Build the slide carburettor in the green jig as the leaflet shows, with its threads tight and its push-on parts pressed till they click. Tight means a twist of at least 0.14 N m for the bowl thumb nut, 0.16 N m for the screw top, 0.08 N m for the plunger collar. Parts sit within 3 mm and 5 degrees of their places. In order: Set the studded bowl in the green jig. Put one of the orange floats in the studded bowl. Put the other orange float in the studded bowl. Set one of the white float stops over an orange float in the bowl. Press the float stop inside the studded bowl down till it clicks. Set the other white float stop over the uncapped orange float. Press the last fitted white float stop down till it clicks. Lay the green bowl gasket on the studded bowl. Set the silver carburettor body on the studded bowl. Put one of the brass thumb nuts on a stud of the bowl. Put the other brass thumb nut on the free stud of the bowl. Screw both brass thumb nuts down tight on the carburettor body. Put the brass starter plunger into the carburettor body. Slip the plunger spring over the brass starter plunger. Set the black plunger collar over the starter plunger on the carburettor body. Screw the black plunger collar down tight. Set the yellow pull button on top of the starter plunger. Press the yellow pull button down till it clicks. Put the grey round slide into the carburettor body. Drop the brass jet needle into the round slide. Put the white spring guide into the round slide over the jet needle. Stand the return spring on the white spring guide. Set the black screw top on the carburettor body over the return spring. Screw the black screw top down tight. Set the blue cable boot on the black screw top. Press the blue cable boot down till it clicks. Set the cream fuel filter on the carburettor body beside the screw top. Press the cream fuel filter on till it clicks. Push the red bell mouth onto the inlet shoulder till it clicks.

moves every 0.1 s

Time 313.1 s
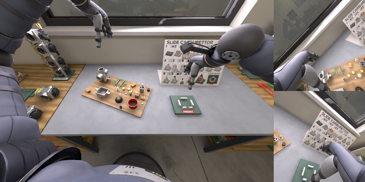C549 R561568331500600500522500598096t515488623i521606624m504606625r487607622l472604602e624545271 L465537360500600500478500402096t515512623i521394624m504394625r487393622l472396602e396530309 E513549

hold
R500498500 L500498500
R500493500e500493500 L500493500e500493500
R500486500e500486500 L500486500e500486500
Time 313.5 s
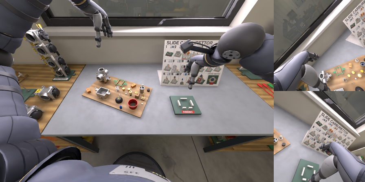C549 R561568331500600500522500598096t515488623i521606624m504606625r487607622l472604602e624545271 L465537360500600500478500402096t515512623i521394624m504394625r487393622l472396602e396530308 E513549

R500480499e500480500 L500480499e500480500
R500475499e500477500 L500475499e501477500
R500474500e499477501 L500473500e502477501
R500477500e499479501 L500477500e501479501
